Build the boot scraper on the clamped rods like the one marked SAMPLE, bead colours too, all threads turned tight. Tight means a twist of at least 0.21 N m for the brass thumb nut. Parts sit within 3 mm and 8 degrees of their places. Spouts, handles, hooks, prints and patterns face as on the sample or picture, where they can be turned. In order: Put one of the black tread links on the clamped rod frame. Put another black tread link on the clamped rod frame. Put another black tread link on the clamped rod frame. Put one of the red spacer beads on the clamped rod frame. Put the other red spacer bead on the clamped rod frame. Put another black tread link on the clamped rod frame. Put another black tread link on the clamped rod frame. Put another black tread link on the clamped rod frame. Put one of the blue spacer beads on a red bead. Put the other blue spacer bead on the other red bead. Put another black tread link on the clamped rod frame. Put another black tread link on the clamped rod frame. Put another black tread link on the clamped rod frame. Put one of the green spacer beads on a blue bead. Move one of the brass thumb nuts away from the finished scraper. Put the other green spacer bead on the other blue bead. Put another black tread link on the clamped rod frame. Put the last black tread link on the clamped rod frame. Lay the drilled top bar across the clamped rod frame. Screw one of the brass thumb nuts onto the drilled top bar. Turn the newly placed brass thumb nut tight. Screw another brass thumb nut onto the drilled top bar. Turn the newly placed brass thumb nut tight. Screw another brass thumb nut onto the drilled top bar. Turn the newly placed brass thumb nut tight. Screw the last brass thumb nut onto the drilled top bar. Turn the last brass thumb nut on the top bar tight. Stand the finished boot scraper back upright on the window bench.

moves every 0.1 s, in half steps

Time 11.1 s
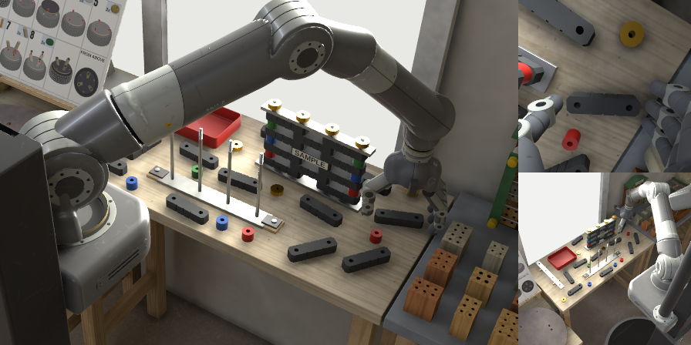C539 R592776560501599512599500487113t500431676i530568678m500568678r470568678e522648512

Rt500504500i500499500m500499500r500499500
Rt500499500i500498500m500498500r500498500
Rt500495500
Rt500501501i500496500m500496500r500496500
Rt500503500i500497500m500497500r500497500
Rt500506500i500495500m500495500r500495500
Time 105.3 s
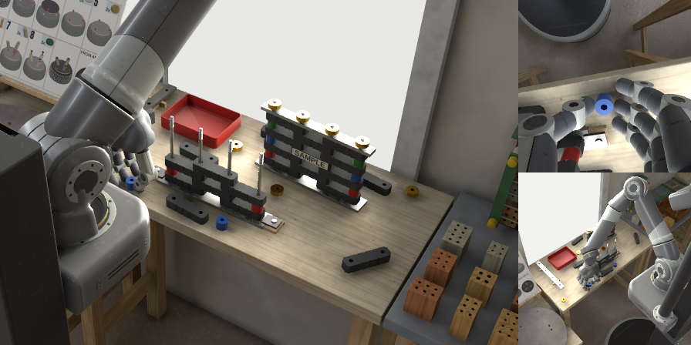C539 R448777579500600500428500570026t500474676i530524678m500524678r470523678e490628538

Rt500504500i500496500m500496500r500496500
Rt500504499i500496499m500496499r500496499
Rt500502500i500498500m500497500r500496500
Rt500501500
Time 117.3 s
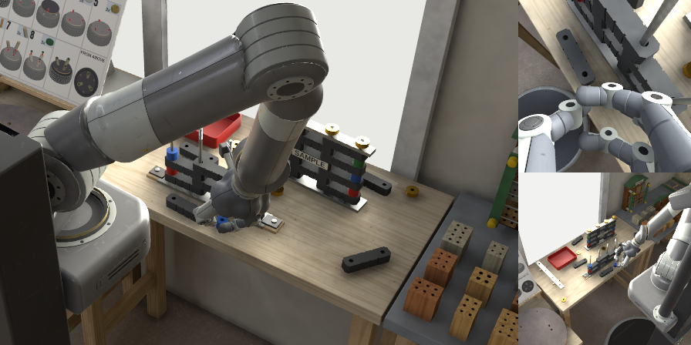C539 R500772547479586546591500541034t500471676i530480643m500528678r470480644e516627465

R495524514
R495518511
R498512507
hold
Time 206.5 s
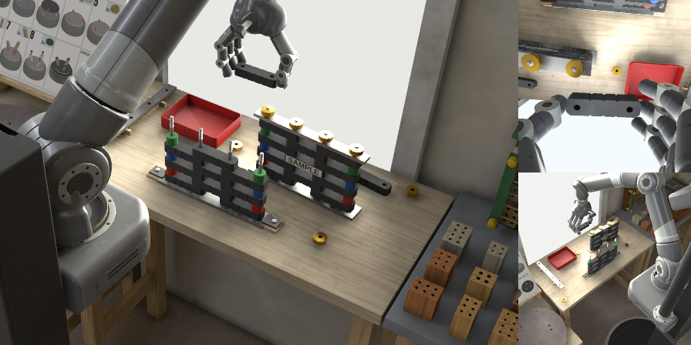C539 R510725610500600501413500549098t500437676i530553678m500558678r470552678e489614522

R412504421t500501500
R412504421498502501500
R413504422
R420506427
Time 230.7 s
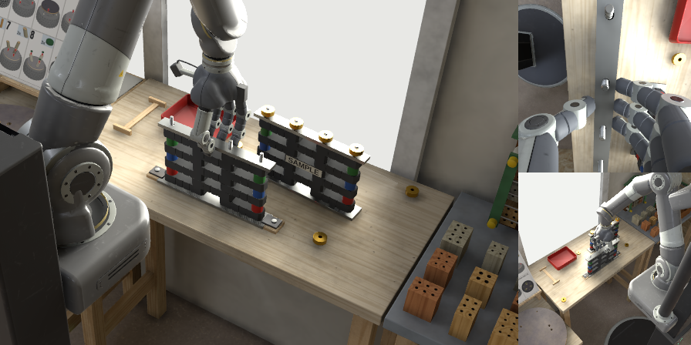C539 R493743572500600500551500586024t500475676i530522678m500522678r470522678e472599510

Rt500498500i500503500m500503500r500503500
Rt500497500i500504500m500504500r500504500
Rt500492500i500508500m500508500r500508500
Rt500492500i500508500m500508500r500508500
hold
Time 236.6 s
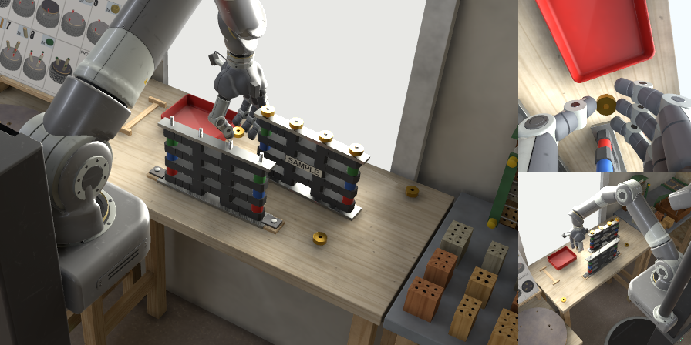C539 R503764616500600501579499562025t500477675i530521677m500525678r470520677e484629544

R483400463500454500500e494430435
R477408448498438501500
R472420438497428500500
R469430434497422500500
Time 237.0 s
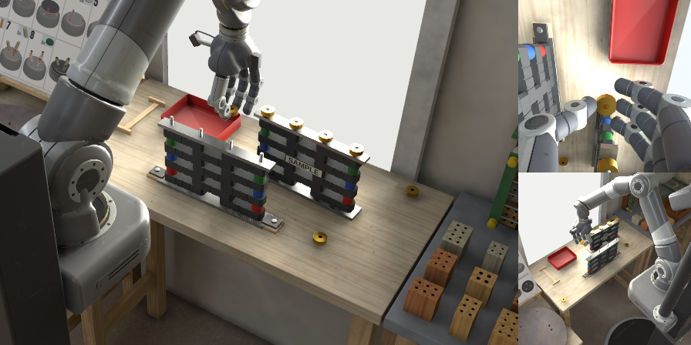C539 R499744605500600502545498589025t500477675i530521677m500525678r470520677e481614528

R468438432498420501500
R469440431498422501500
R468438429498422501500
R464440427498422501500
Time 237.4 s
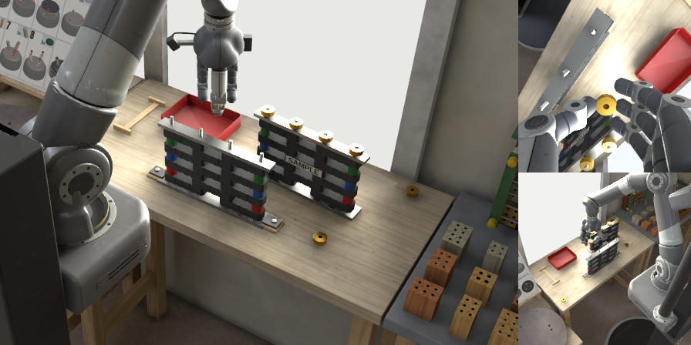C539 R492730590500600502486498599025t500477675i530521677m500525678r470520677e476601511

R466462426497432500500
R469488431496446501500
R478516457497464502500m500495499
R491534481498480501500
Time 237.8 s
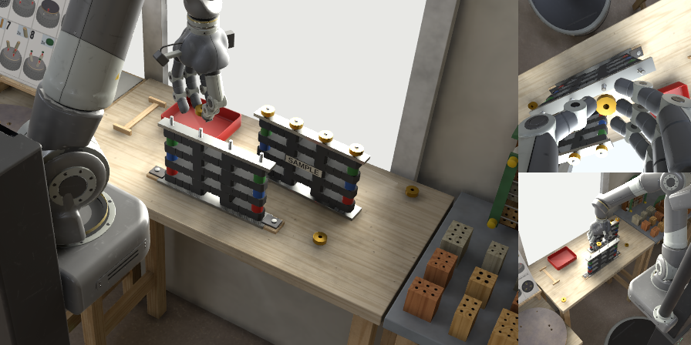C539 R485726576500600501446499584025t500477675i530521677m500525678r470520677e469595500

R496528495498490501500
hold
hold
hold
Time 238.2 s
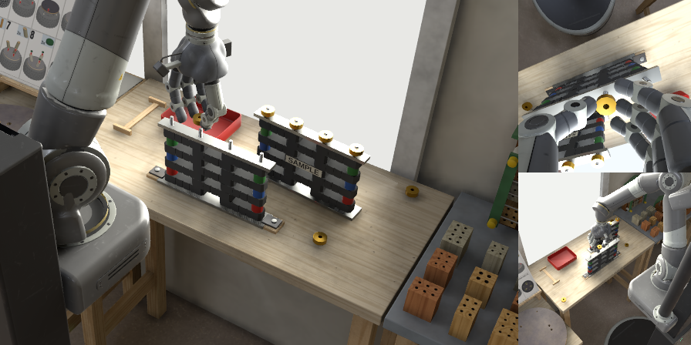C539 R485730575500600500443500582024t500477675i530521677m500525678r470520677e470596502

R503508500503502500500
R504516499506502501500
R502514499e514504499
R500512500
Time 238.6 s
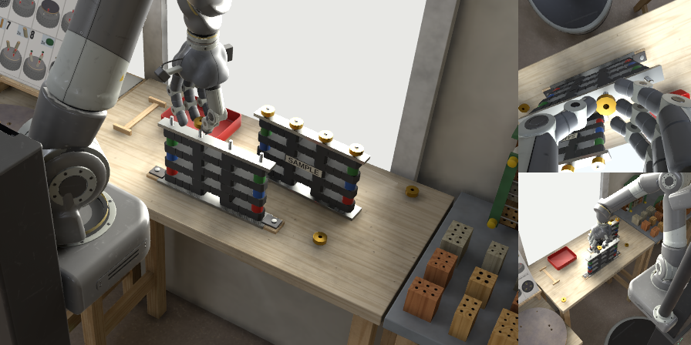C539 R485732575499600503443497582024t500477675i530521677m500525678r470520677e472597501

R500512500
R500512500
hold
hold
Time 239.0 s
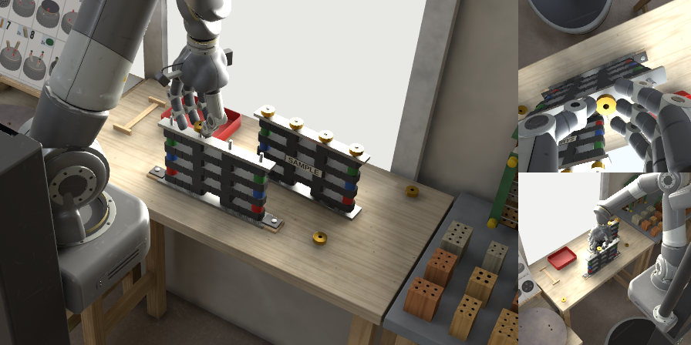C539 R485735575499600503444497582024t500477675i530521677m500525678r470520677e474598503

R500500500
hold
R500500500500506500500
R500504500500542500500
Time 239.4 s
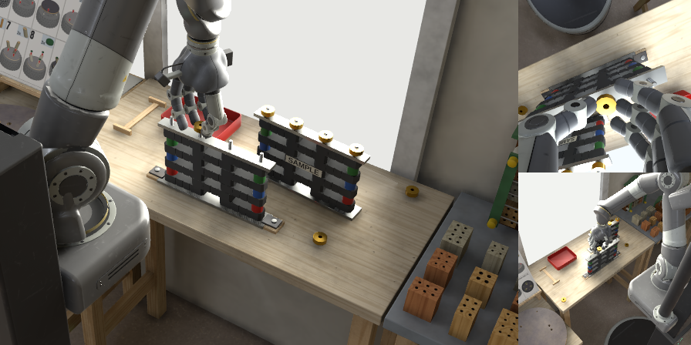C539 R485735575499600503445497584024t500477675i530521677m500525678r470520677e474598503

R497508500500580500500
R497510500500594500500
R498510501500596500500
R498506501500598500500
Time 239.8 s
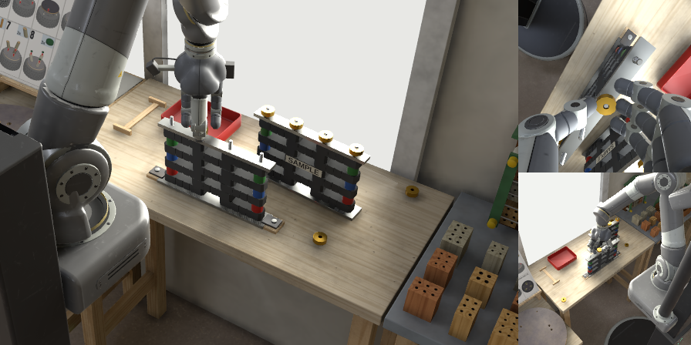C539 R485737575501600502509498600024t500477675i530521677m500525678r470520677e469597506

R498502501500592500500
R501500502500556500500
R501500502
hold
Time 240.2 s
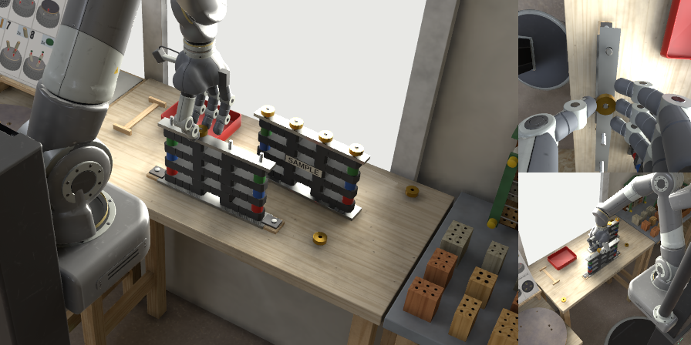C539 R485737576502600502551498586024t500477675i530521677m500524678r470520677e466597508

hold
R497504537498500501500t500501500m500498499
R498506571498500504500t500501500m500500501
R523504582t500502499i500502500m500504501r500502500
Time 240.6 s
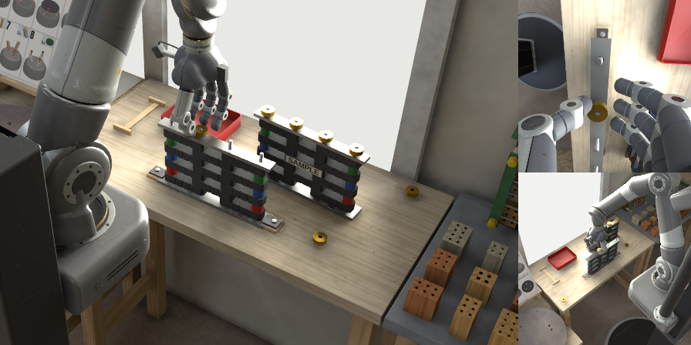C539 R483737582500600500551500586030t500469677i530521677m500523678r470520677e469599513

R553504565500500500500t500504498i500503500m500505500r500503500
R570500518t500501499i500505500m500505500r500505500
R565496477t500495500i500506501m500505500r500508501
R527498448i500506501e506486464
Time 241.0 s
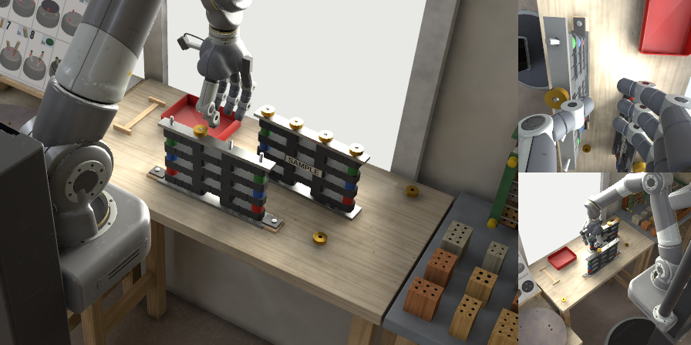C539 R496737588499600500551500586033t500472676i530526677m500529678r470525677e475603516

R484502435t500495500r500505501e485476456
R452502451i500503500r500503500
R435500483
R442500525i500501500
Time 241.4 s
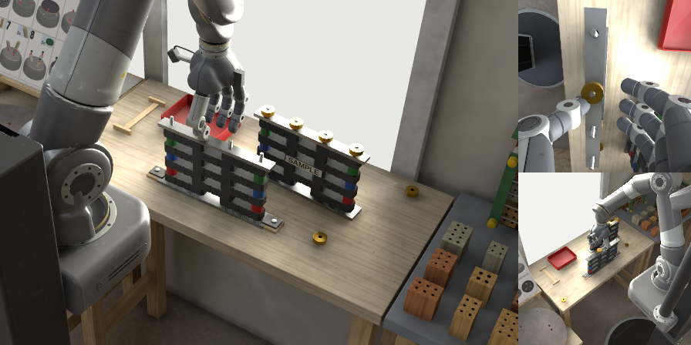C539 R489738577500600500551500586041t500466676i530530678m500530678r470530678e471599510

R463500562t500501500
R506500570
R545500559t500507499
R571498520t500508499
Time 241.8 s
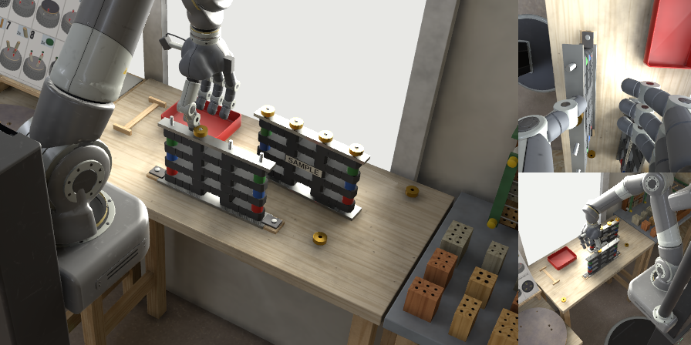C539 R488738590500600500551500586043t500464676i530530678m500530678r470530678e473603517

R572496480t500506499
R531498448t500502500
R486502433t500499500
R453502453
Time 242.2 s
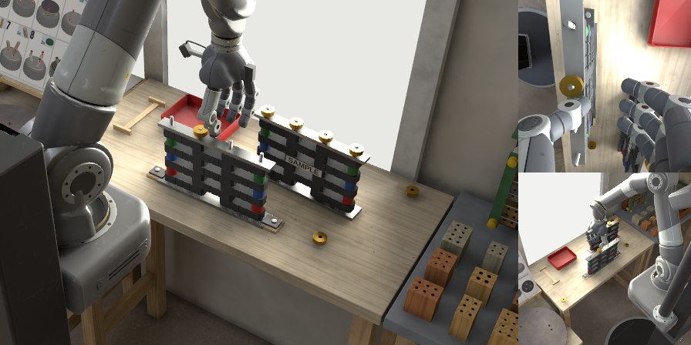C539 R495738580499600500551500586039t500469676i530530678m500531678r470531678e474601512

R438500483
R442500525
R461500561
R505500571t500504499
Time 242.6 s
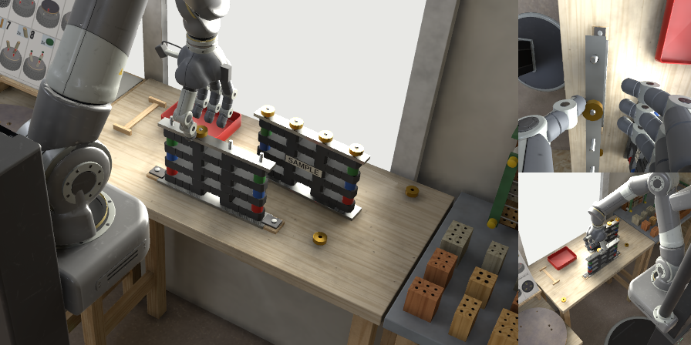C539 R484738583500600500551500586046t500462677i530530678m500531678r470531678e470600513

R546500560t500507499
R573498521t500508499
R572496480t500506499
R531498448t500502500e508486464
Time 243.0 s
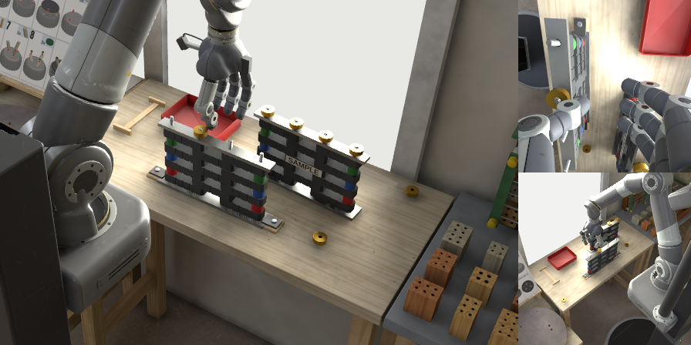C539 R496738588499600500551500586039t500468676i530530678m500531678r470531678e475603516

R486502433t500499500
R453502453
R438500486
R443500527
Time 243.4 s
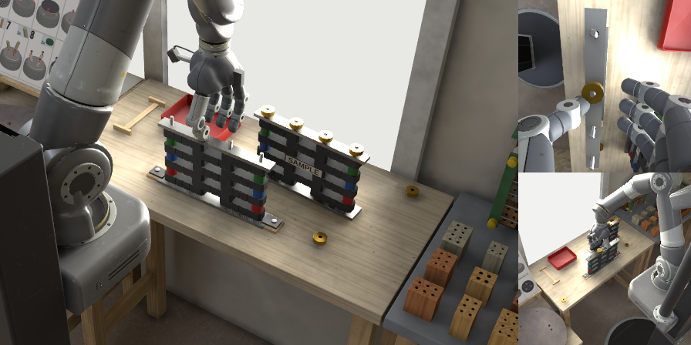C539 R489738577500600500551500586042t500466676i530530678m500531678r470531678e471599510

R463500562
R505500571
R545500559t500507499
R571498520t500508498
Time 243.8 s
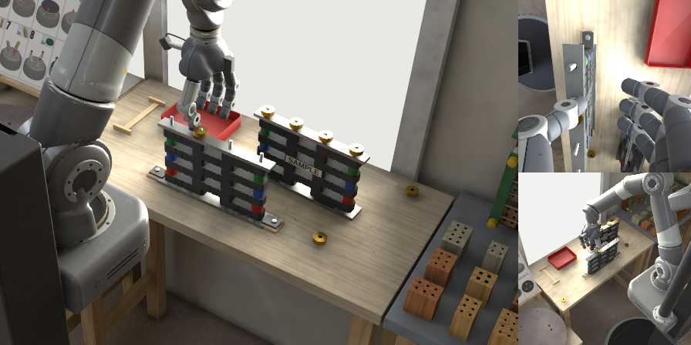C539 R488738590500600500551500586043t500464676i530530678m500531678r470531678e473603517

R572496480t500506499
R532498449t500502500
R487502435t500499500
R453502453
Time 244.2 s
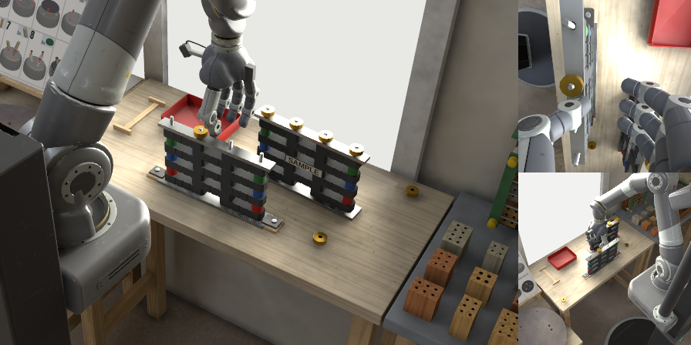C539 R495738580499600500551500586038t500469676i530530678m500531678r470531678e474601512

R438500483
R440500526
R460500564
R504500576t500504500
